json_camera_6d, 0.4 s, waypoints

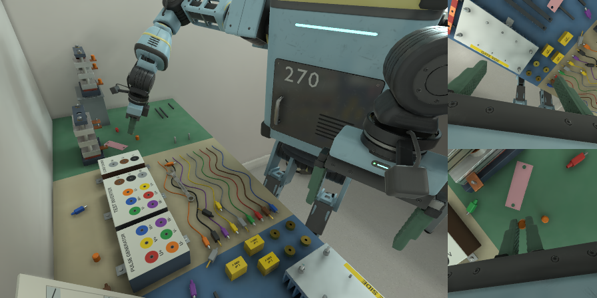R -357 -76 893, -38 79 48, -14 -56 81, 12. L 187 96 336, -4 82 56, -78 -38 50, 110. Base. Camera 529, 4 -82 -56
{"right": {"position": [-0.357, -0.076, 0.893], "rotation": [-0.916, -0.237, -0.325, -0.143, -0.563, 0.814], "gripper": 0.012}, "left": {"position": [0.187, 0.096, 0.336], "rotation": [-0.631, 0.417, -0.655, -0.775, -0.383, 0.502], "gripper": 0.110}, "base": [0.000, 0.000, 0.000]}

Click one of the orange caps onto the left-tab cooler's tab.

{"right": {"position": [-0.407, -0.046, 0.833], "rotation": [-0.834, -0.092, -0.545, -0.424, -0.525, 0.738], "gripper": 0.000}, "left": {"position": [0.187, 0.096, 0.336], "rotation": [-0.631, 0.417, -0.655, -0.775, -0.383, 0.502], "gripper": 0.110}, "base": [0.000, 0.000, 0.000]}
